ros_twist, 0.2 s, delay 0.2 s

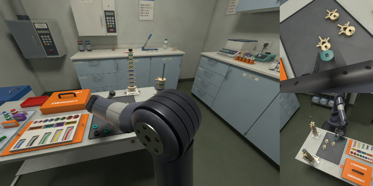R 542 187 92, 60 -22 -77, -34 -94 0, 34. Base. Head -12 32. Camera 28 135 540, 83 -18 -53, -21 -98 0

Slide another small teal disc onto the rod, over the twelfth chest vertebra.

twist: {linear: {x: -0.004, y: -0.135, z: 0.190}, angular: {x: 0.01, y: 0.00, z: 0.20}}
gripper: {position: 0.024}
cmd_vel: {linear: {x: 0.000, y: 0.000}, angular: {z: 0.00}}
head: {pan: 0.00, tilt: 0.00}
